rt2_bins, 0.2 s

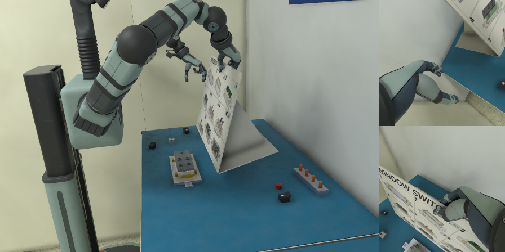R 491 -114 330, -24 52 -82, 97 6 -25, 0, tips 13 32 104, 18 42 105, 4 42 105, -11 41 102. L 458 255 228, 0 0 -100, -94 35 0, 64, tips 12 -1 105, 20 -77 105, 5 -77 105, -8 -33 56. Base. Camera 228 -1108 517, 13 93 -35, 99 -16 -6

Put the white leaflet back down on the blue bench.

0 128 143 127 128 128 128 253 128 128 128 128 128 128 128 128 128 128 128 128 128 128 128 128 128 128 52 128 128 128 128 128 128 128 128 128 128 128 128 128 128 128
